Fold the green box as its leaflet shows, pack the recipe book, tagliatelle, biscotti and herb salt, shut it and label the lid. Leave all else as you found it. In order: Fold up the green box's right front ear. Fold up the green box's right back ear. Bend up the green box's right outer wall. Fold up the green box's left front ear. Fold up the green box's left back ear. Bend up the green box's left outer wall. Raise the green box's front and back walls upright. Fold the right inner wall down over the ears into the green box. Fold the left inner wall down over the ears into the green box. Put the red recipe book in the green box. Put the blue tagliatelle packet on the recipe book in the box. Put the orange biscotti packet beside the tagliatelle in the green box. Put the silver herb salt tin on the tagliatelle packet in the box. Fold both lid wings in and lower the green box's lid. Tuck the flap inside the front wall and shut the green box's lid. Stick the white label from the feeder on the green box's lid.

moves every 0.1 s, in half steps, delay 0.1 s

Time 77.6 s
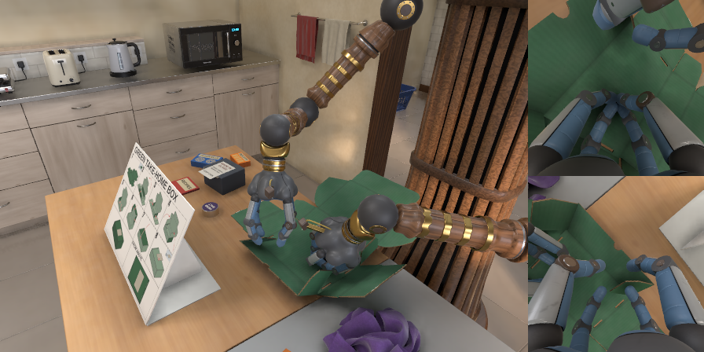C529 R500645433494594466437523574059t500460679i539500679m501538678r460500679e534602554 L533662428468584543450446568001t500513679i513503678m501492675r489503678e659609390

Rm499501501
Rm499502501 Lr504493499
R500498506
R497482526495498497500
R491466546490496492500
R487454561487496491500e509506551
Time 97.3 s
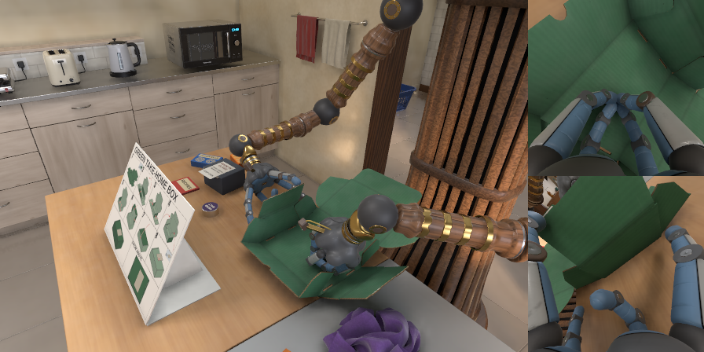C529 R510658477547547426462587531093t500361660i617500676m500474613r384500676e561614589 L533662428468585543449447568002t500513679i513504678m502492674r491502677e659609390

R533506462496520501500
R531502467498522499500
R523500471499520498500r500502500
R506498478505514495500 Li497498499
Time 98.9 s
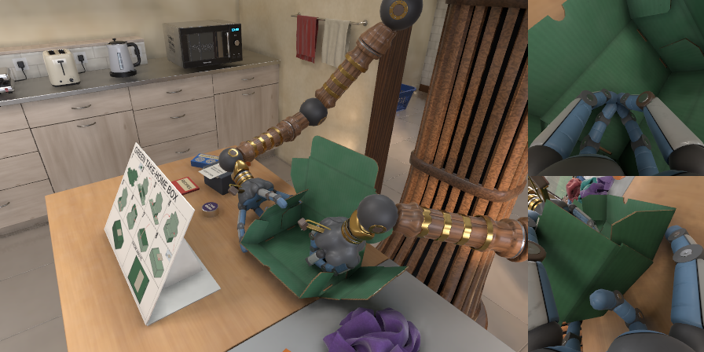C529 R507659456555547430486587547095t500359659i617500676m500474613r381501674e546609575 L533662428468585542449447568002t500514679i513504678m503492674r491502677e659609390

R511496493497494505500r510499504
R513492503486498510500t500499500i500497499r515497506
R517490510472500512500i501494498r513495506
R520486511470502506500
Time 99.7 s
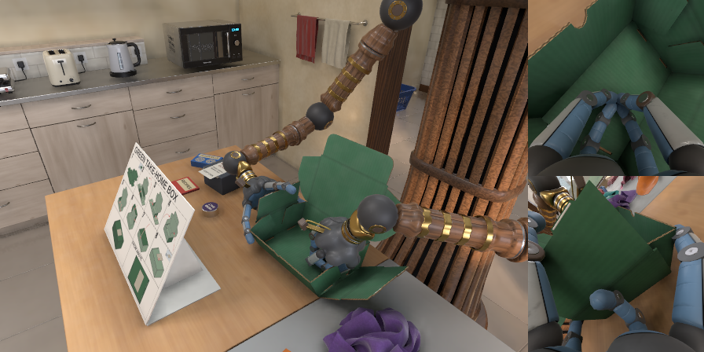C529 R511654457555533424481594527092t500362660i618501675m500474613r382502676e552613574 L533662428468585543449447568002t500514679i513504678m503492674r491502677e659609390

R506496498t500496498i493495504r497496498
Ri491495504m501499501r504493501
Ri494499502r510497505
Ri496500501r515498507
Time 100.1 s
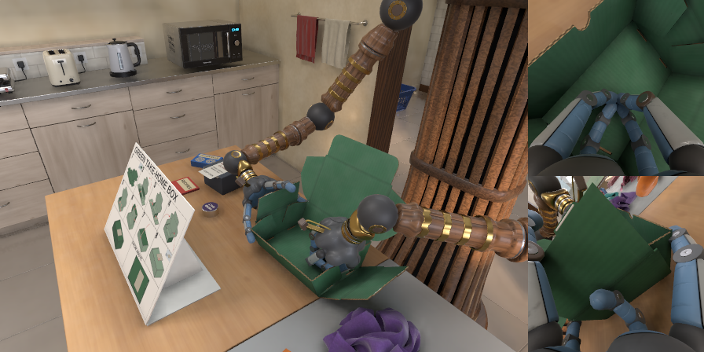C529 R511654457555533423481594527095t500359658i616500677m500474613r378501673e553614575 L533662428468585542449447568002t500514679i513504678m503492674r491502677e659609390

Rr517499507
Rm499501499r517498507 Li498496499
Rm498502498r517498506
Ri496499501m497502498r517498506
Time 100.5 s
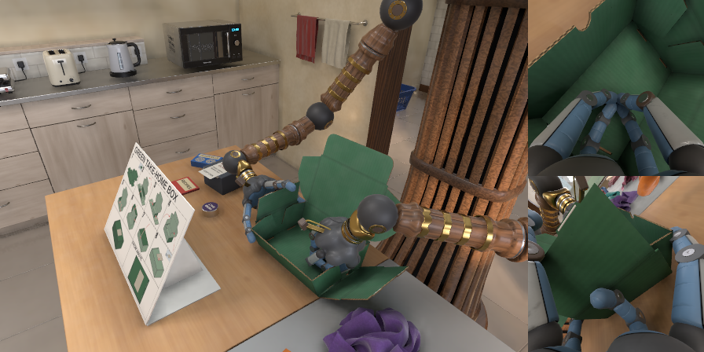C529 R511653458556533424481594527095t500359658i616502676m500474613r388500678e552613575 L533662428468585542449447568002t500514679i513504678m503492674r491502677e659609390

Rr516498505
hold
hold
hold
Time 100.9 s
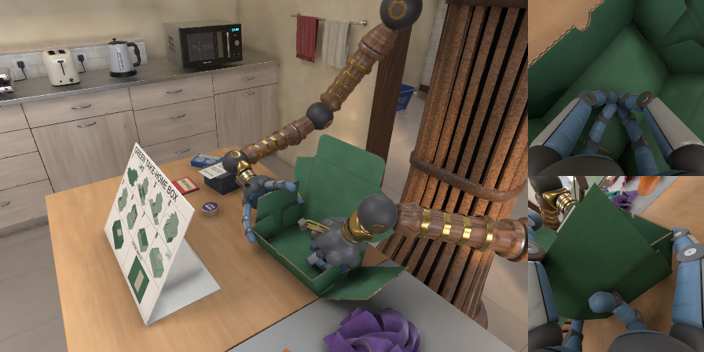C529 R511653458556533424481594527097t500359658i615502676m498475611r398498681e552613575 L533662428468585542449447568002t500514679i513504678m503492674r491502677e659609390

Ri490498503m503498503r499502498
Ri489497504m505498503r496503497
Rm505497502r496502497 Lm500497502
Ri493497503m504498502r501500500
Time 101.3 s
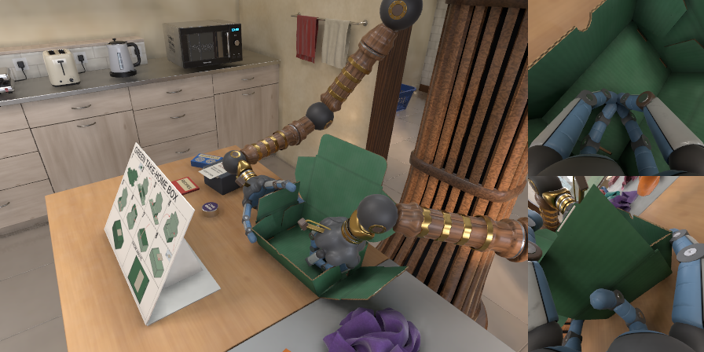C529 R511653457556533424481594527095t500359658i611502677m502473614r393501678e552613575 L533662428468585542449447568002t500514679i513504678m503492674r491502677e659609390

Ri495498502m501499501r505500501
Rm498501501r505500501 Lm500496502
Ri496499502m495503499r503500500
hold
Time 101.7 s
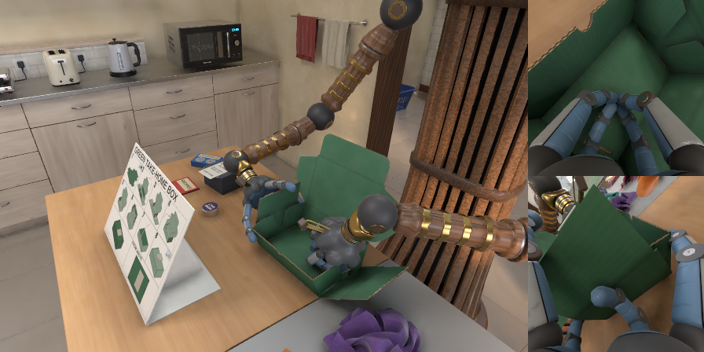C529 R511653457555533423481594527095t500359658i611501677m501473614r394501677e553614575 L533662428468585542449447568002t500514679i513504678m503492674r491502677e659609390

hold
Ri491498503m501500500r515499504
hold
Ri490497503m503498501
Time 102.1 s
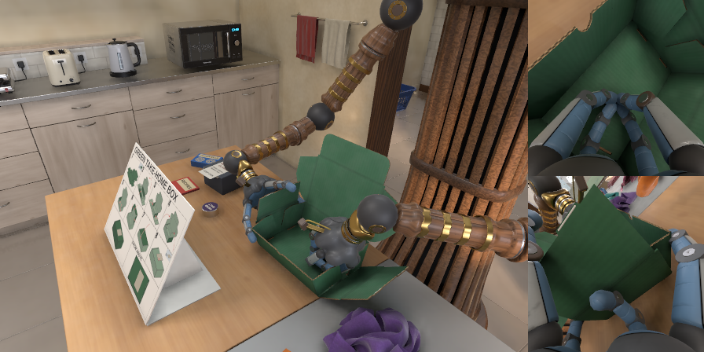C529 R511653457555533423481594527096t500359658i611501677m499475613r396500677e553614575 L533662428468585542449447568002t500514679i513504678m503492674r491502677e659609390

Rr509499502
Li497496499
Rm499499500
hold
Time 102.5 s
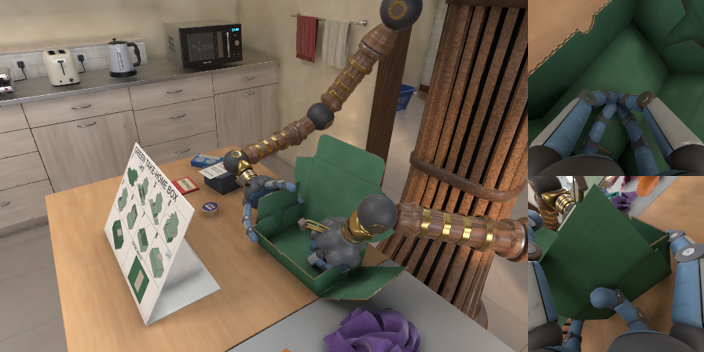C529 R511653457555533424481594527094t500359658i609500677m501473614r400500679e553613575 L533662428468585542449447568002t500514679i513504678m503492674r491502677e659609390

hold
Li497495499m499496502
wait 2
Ri491499502m499503500r509501501
Ri489499503m498504500
Ri487498503m498505501
Ri485498504m498504502
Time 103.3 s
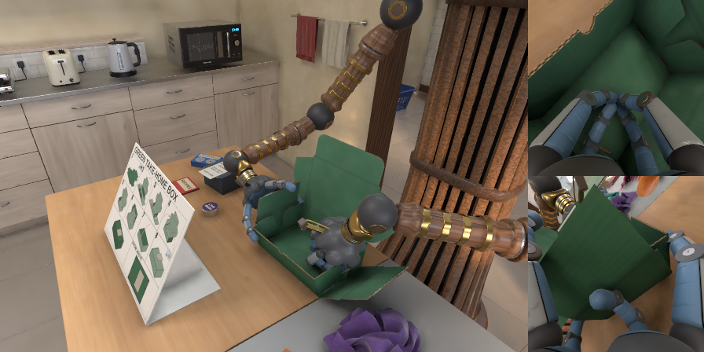C529 R511653457555533423481594527096t500359658i606501678m500474613r401500678e553613575 L533662428468585542449447568002t500513679i513504678m503492674r491502677e659609390

Ri484498504m500502503
Ri483498504m501499503
hold
hold
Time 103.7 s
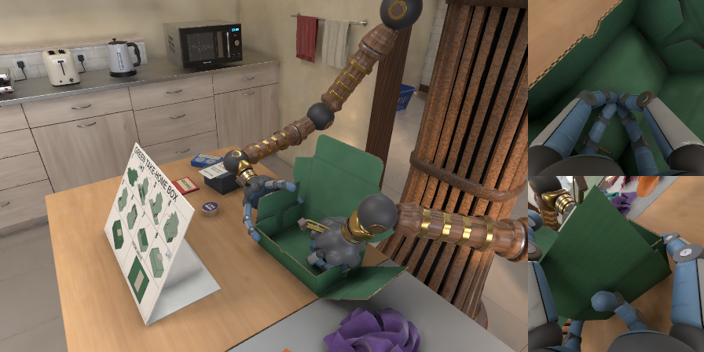C529 R511653457555533423481594527099t500359658i600499679m499477614r401500678e553614575 L533662428468585542449447568002t500513679i513504678m503492674r491502677e659609390

hold
L505490497499500498500
L508456490499498498500t500501499i504495500m500490503r496492501
L510420483495498495500t500518501i519498502m500479503r481496502e488472464
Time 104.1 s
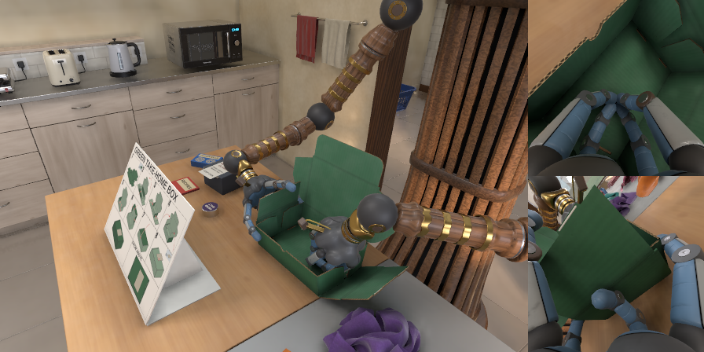C529 R511654457555533423481594527097t500359658i597498680m499476615r401499678e553614575 L533660428468585542449447568005t500511678i513500678m502487676r489497678e659609389

L516400481490500492500t500529501i531499501m500469502r468498501e475454447
L518394481485502491500t500528500i529500501m499473502r470501501e467446445
L520396474485504491500i517500500m499484501r481502500e465442445
L532412458487518497500t500506500i506500500m499495500r493503500
